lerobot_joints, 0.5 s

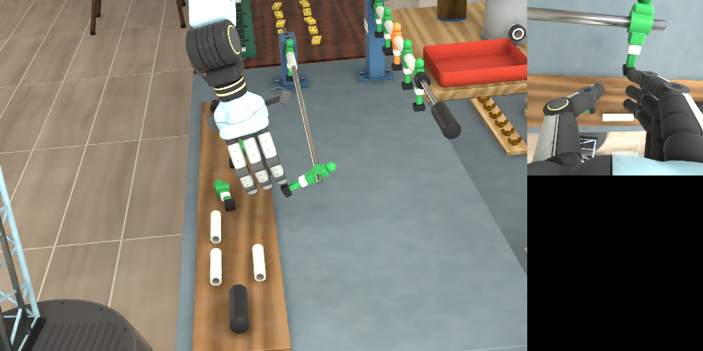R joints -26 91 -52 106 122 53 -14, 673 -179 107, 26 -3 -96, 13 -99 7, 36, tips 0 -31 175, 30 27 178, 0 29 178, -30 28 178. Torso joints 874. Camera 853 -1588 873, -11 87 -48, 99 9 -8
{"j1.pos": -26.3, "j2.pos": 91.0, "j3.pos": -52.2, "j4.pos": 106.0, "j5.pos": 122.4, "j6.pos": 52.7, "j7.pos": -13.9, "grip.pos": 24, "thumb_x.pos": 0.0, "thumb_y.pos": -30.6, "thumb_z.pos": 175.2, "index_x.pos": 30.3, "index_y.pos": 27.5, "index_z.pos": 177.7, "middle_x.pos": 0.0, "middle_y.pos": 28.8, "middle_z.pos": 177.6, "ring_x.pos": -30.3, "ring_y.pos": 27.5, "ring_z.pos": 177.8, "t1.pos": 874.1}

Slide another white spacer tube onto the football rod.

{"j1.pos": -23.9, "j2.pos": 95.5, "j3.pos": -49.8, "j4.pos": 95.7, "j5.pos": 121.6, "j6.pos": 47.9, "j7.pos": -9.0, "grip.pos": 24, "thumb_x.pos": 0.0, "thumb_y.pos": -31.5, "thumb_z.pos": 175.1, "index_x.pos": 30.3, "index_y.pos": 28.8, "index_z.pos": 177.7, "middle_x.pos": 0.0, "middle_y.pos": 29.5, "middle_z.pos": 177.7, "ring_x.pos": -30.3, "ring_y.pos": 28.8, "ring_z.pos": 177.7, "t1.pos": 873.6}
